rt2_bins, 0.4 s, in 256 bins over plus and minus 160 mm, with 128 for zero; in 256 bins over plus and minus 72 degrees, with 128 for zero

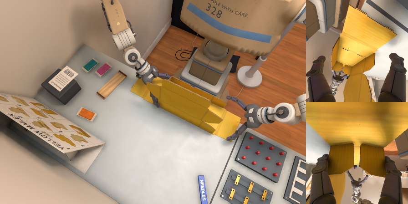R 385 -104 34, -2 72 -69, -100 -3 0, 126, tips 0 -78 144, 0 76 145. L 372 192 67, 6 -55 -83, 86 44 -24, 126, tips 0 88 138, 0 -87 139. Base. Camera 784 57 873, -35 -20 -91, -51 86 1

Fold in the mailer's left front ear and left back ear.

0 128 128 128 128 128 128 9 128 128 128 128 128 128 128 113 112 119 105 99 0 128 128 128 128 128 128 128 128 128
